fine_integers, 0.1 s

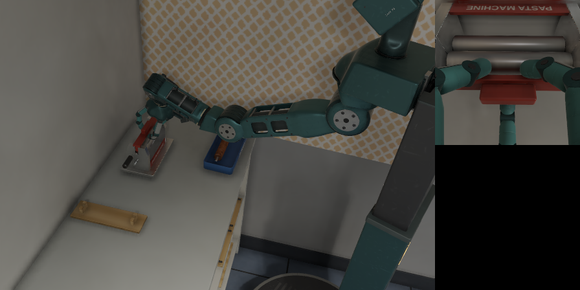R 712 95 124, 37 14 -92, 8 98 19, 39, tips 0 -29 151, 21 12 151, -26 15 152. Base. Camera -179 921 1025, 46 -63 -62, -79 -61 5
71194,9484,12402,1578,27579,2378,3853,0,-2855,15117,2104,1215,15053,-2585,1493,15177,0,0,0

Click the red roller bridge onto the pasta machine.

71122,9557,12588,1608,27619,2384,6352,0,-3855,15216,3604,2095,15273,-3395,1983,15259,-1,0,-1
